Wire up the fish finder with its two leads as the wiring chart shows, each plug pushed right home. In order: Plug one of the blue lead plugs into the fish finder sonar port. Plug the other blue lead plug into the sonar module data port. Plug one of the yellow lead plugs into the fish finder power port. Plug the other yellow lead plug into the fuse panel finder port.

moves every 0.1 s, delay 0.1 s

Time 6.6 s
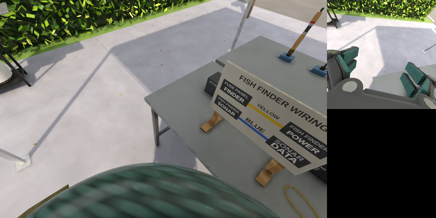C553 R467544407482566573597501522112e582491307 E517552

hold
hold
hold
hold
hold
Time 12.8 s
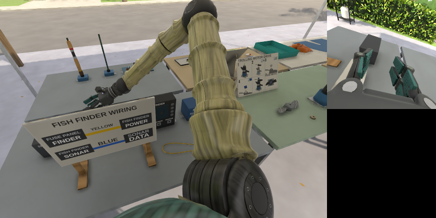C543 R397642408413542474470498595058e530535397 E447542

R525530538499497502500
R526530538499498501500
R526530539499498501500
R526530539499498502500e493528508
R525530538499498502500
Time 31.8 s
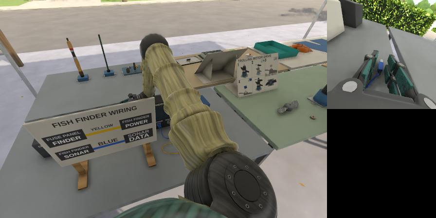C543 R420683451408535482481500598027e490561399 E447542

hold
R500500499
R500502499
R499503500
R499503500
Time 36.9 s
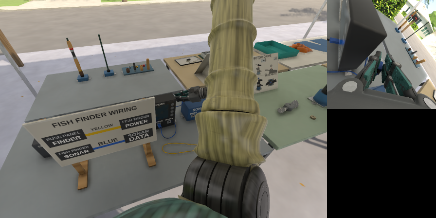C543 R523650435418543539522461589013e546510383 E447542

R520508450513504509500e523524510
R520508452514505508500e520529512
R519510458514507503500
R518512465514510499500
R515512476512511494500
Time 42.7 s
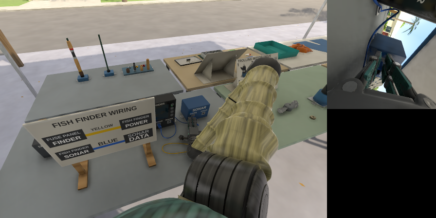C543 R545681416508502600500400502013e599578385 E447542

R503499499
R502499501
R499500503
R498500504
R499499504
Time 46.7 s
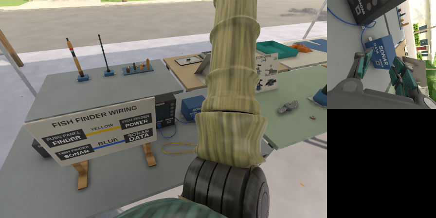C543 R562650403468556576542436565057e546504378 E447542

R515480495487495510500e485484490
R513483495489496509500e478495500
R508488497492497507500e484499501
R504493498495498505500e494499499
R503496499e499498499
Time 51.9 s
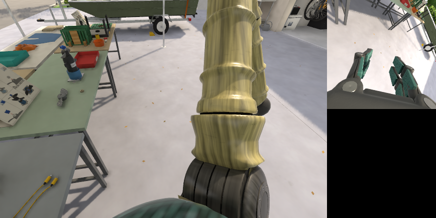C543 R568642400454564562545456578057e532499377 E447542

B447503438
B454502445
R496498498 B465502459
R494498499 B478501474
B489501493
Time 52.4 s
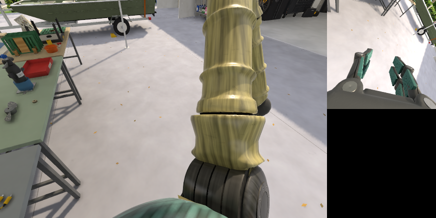C543 R567642399454563562546457578057e535498373 E447542

R493499500 B487500511
B475500528
R500499498 B461499545
B451498559
R500502501 B446497565
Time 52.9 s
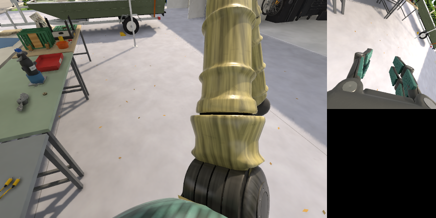C543 R567641400454563563545456578057e538498375 E447542

B447497564
B454497555
B465498541
R499498499 B481499522
hold
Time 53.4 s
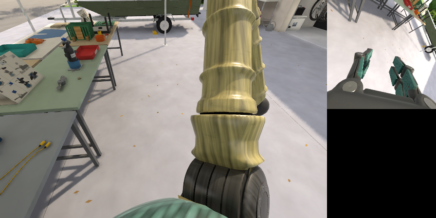C542 R567642401454563563545456578057e538499376 E447542

R500500501
hold
hold
hold
hold
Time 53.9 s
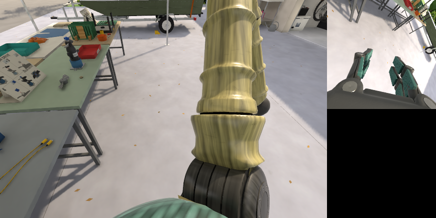C543 R568642401454563562545456578057e538499375 E447542

hold
hold
hold
hold
E509500
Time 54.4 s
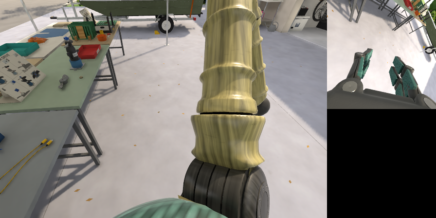C543 R568642401454563562545456578057e539499375 E447542

E530499
E560498
E592496
E621495
E641494
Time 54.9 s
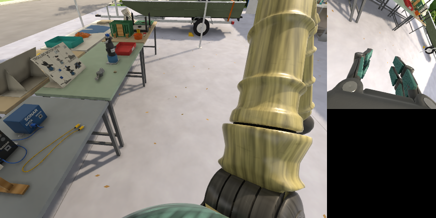C542 R621642368478563574569456558057e585499353 E466541

E652494
E651494
E639494
E617495
E587496
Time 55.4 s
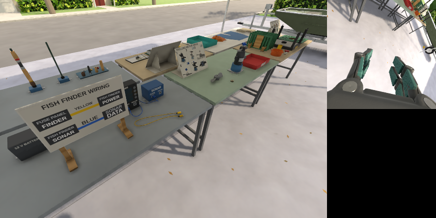C540 R682643254531563571590456499057e645500266 E507540

E552498
hold
hold
hold
hold
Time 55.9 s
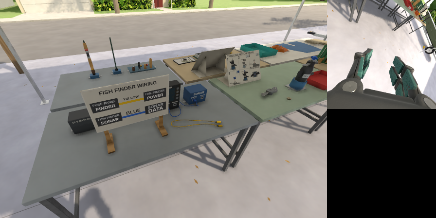C540 R682643209547563561587456478057e649500230 E521539

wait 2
R501498512500499501500
R502497526501498501500
R503495540501497502500
R504494548501496503500
R505494553501496503500e481488528
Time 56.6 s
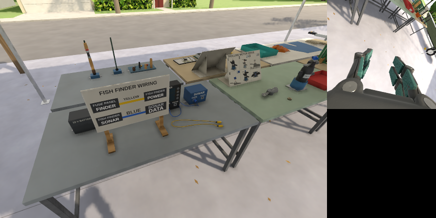C540 R683642222544564563589459480057e644496237 E521539

R506494555501496503500e481490528
R506493556501496503500e481490525
R506493555502495503500e483491522
R505493555502495503500e484493521
R505494555501496504500e484494520
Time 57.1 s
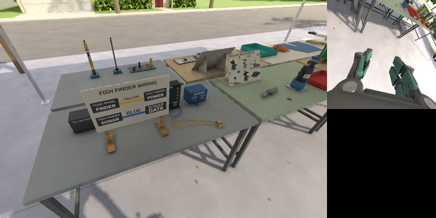C540 R687639248536565567592464486057e636492248 E521539

R506493556501496504500e485495519
R506493556502496503500e487497518
R506493555502496502500e488498517
R505493555501496503500e488499518
R504493555501497503500e487499519
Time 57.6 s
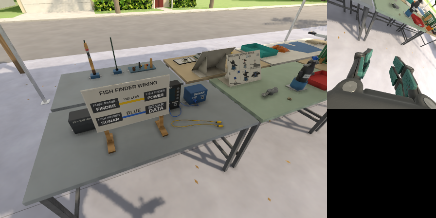C540 R690636279526565571595470492057e628489259 E521539

R503493555501498502500e487500520
R501492555500499502500e485500520
R501492555e483500522
R500492555499501501500e481501524
R498492555499502501500e479501524
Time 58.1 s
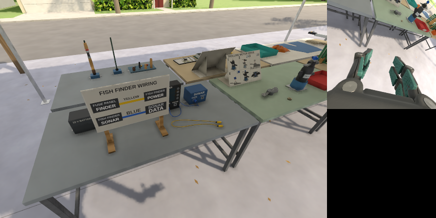C540 R692632312521566572597475495057e619490273 E521539

R497491555498503500500e476501525
R496491554498505499500e473501527
R494490554497506499500e470501528
R492489554497507499500e466502529
R490489553496509498500e461503530
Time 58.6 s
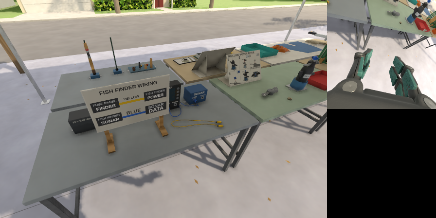C540 R690627342526569567596475489057e604491288 E521539

R488490553495511497500e459504529
R486490553495512497500e460504527
R484490552495512496500
R482492551495513496500
R480494551495513496500
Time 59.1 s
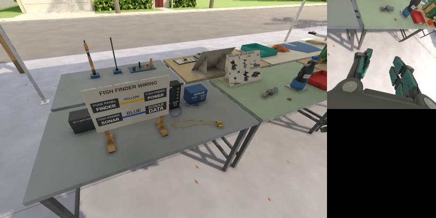C540 R684623367540573555591469474057e588493299 E521539

R478496551496513497500
R477498549496513497500
R474501548497513496500
R471503548497512496500
R467505547498512496500
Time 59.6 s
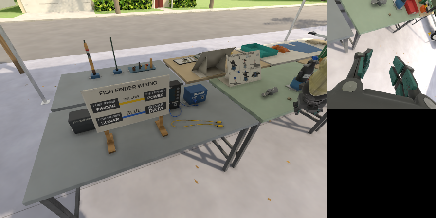C540 R672622395556574537580461455057e580498307 E521539

R467507543499512496500
R465511541500512495500
R463514539502512495500e474534528
R459518536504512495500e484532523
R460520532505512495500e492532520
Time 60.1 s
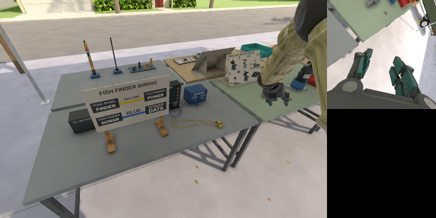C540 R654627418568570521565455439057e569513322 E521539

R460522528507512495500e494533520
R459526525509512494500e495534518
R457528522511512493500e495536518
R457530519513512493500e495538517
R458532515514511494500e496539516
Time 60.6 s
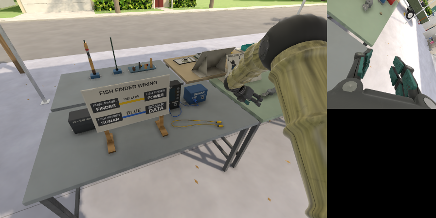C540 R630641434580559512541461418057e565536334 E521539

R458533512514511494500e499542515
R459533510515510493500e499545515
R460534509515510493500e498548513
R460535508515510493500e498554512
R460534509515510493500e496561511
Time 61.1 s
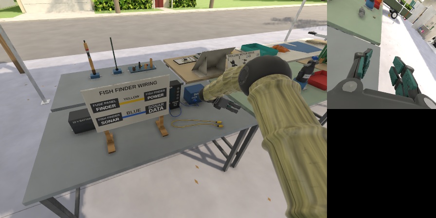C540 R607658440589546509519482403057e564561341 E521539

R464535508513509493500e496566508
R471535507511507494500
R486530504507504496500
R497521501503501498500
R503511500
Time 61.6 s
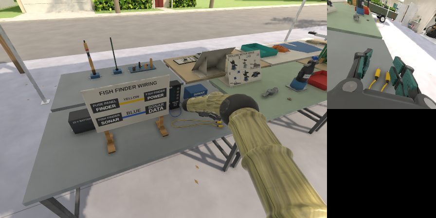C540 R594676443593536503504499400057e560588343 E521539

R502505500
hold
hold
hold
hold
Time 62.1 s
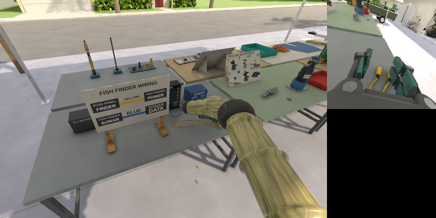C540 R594678444593536504505500400057e559589344 E521539

hold
hold
hold
R500500499
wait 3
R501507497500503500470
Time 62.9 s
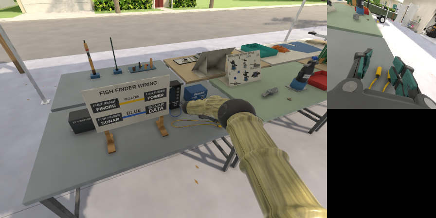C540 R594678443593536504505500400057e560589344 E521539

R502514495500506500500
R501517497
R500513499
R500507499
hold
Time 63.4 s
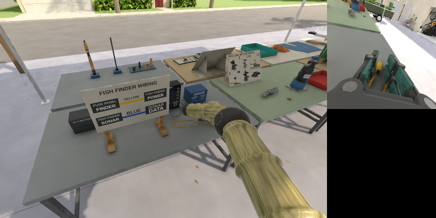C540 R594684442593536499499500400027e558598343 E521539

hold
hold
R500500500
R500502500
R500504500
R500504500
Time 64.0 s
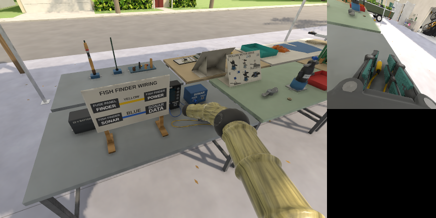C540 R595685442593536499499500400027e558599343 E521539

R500503500
R500503500
R500504500
R500500500
hold
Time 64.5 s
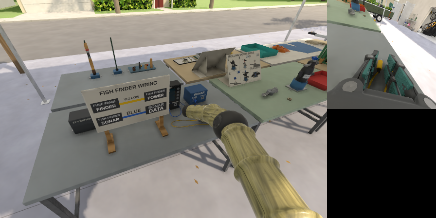C540 R595686442594535499499500400027e558601343 E521539

hold
hold
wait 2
R499498499
R499497499500501500473
R500497500
